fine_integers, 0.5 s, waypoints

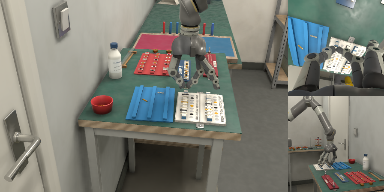R 440 -323 61, 0 0 -100, -100 -3 0, 1, tips 0 -14 176, 30 105 172, 0 10 178, -30 101 173. Base. Camera 636 616 536, -4 -87 -49, -100 5 -1
43979,-32312,6090,-22483,21921,-51,94,0,-1376,17616,3034,10516,17203,0,1048,17836,-3034,10076,17324,0,0,0

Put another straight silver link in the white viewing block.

43525,-32359,5533,-22309,22118,-50,0,0,-935,17421,3034,11155,16733,0,328,17508,-3034,10084,17317,-9,0,-6
